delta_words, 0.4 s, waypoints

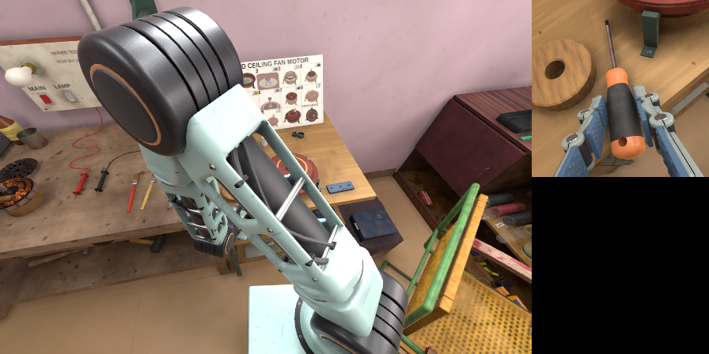R -61 640 370, 17 71 68, 97 1 -26, 32. Base. Camera 670, 0 78 62, 100 0 0

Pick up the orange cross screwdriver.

R right 0 open 14 B500500500
